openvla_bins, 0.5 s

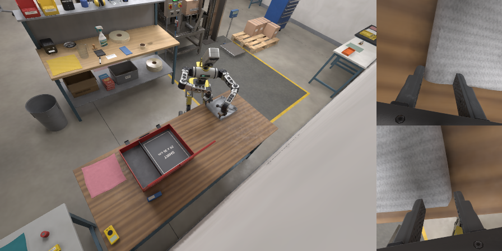R 227 -264 2046, 5 55 84, -79 53 -30, 42. L 371 -103 1952, -4 45 89, 79 -53 30, 42. Base. Camera 1512, 13 -59 -80

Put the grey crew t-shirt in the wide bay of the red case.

127 136 142 128 128 128 97 126 146 151 128 128 128 98 128 128 128
